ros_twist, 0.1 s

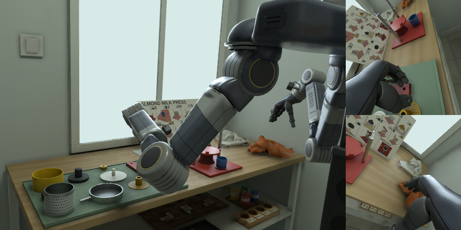R 416 -347 222, 0 0 -100, 100 0 0, 96, tips 15 -12 123, 21 106 124, 4 106 125, -13 107 122, -28 104 102. L 452 259 81, 0 -1 -100, -55 84 -1, 26, tips 15 -26 124, 23 -67 125, 6 -67 125, -10 -40 66, -22 -39 60. Base. Camera -409 696 452, 85 -49 -18, -49 -87 6

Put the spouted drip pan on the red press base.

right_twist: {linear: {x: 0.000, y: 0.000, z: 0.000}, angular: {x: 0.00, y: 0.00, z: 0.00}}
right_gripper: {position: 0.096}
right_thumb: {thumb_x: 0.000, thumb_y: 0.000, thumb_z: 0.000}
right_index: {index_x: 0.000, index_y: 0.000, index_z: 0.000}
right_middle: {middle_x: 0.000, middle_y: 0.000, middle_z: 0.000}
right_ring: {ring_x: 0.000, ring_y: 0.000, ring_z: 0.000}
right_little: {little_x: 0.000, little_y: 0.000, little_z: 0.000}
left_twist: {linear: {x: -0.030, y: 0.239, z: -0.005}, angular: {x: 0.00, y: 0.00, z: 0.00}}
left_gripper: {position: 0.026}
left_thumb: {thumb_x: 0.000, thumb_y: 0.000, thumb_z: 0.000}
left_index: {index_x: 0.000, index_y: 0.000, index_z: 0.000}
left_middle: {middle_x: 0.000, middle_y: 0.000, middle_z: 0.000}
left_ring: {ring_x: 0.000, ring_y: 0.000, ring_z: 0.000}
left_little: {little_x: 0.000, little_y: 0.000, little_z: 0.000}
cmd_vel: {linear: {x: 0.000, y: 0.000}, angular: {z: 0.00}}
